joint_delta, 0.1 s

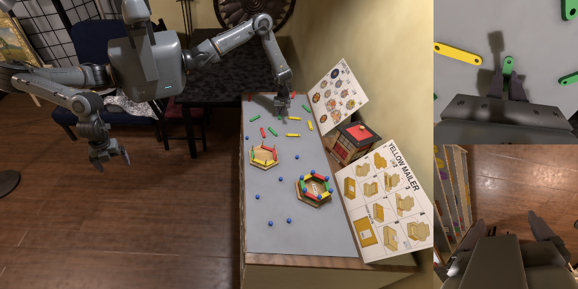R joints 132 38 -122 110 -75 29 156, 463 -223 278, 0 0 -100, 0 -100 0, 94. L joints 5 116 -73 98 -21 18 -109, 144 700 22, 1 0 -100, -33 -94 0, 17. Torso joints 524. Base. Camera 1121 44 1011, -65 16 -75, 28 96 -4

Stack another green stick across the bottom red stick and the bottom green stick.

L500503500502500501500483 B500500500
